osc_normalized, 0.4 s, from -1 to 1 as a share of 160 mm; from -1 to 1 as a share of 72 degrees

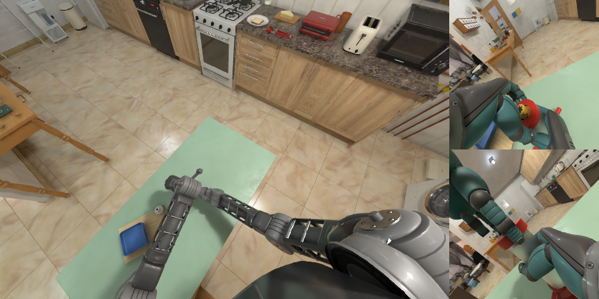R 479 111 920, 19 96 -20, 98 -19 0, 0, tips 15 41 121, 21 59 122, 4 49 122, -12 57 119. L 473 74 991, -1 1 -100, -80 -60 0, 61, tips 16 -8 124, 24 -85 125, 6 -83 125, -10 -42 56. Base. Camera 214 -32 1740, 38 -23 -90, -51 -86 0

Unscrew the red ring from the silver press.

[0.000, 0.000, 0.000, 0.000, 0.000, 0.000, 1.00, 0.000, 0.000, 0.000, 0.003, -0.010, -0.005, 0.000, 0.000, 0.000, 0.000, 0.000, 0.000, 0.012, 0.002, 0.002, -0.003, 0.004, -0.598, -0.44, -0.007, -0.011, 0.002, -0.001, 0.007, 0.001, 0.000, -0.017, 0.000, 0.000, 0.007, 0.045, 0.000, 0.000, 0.000]
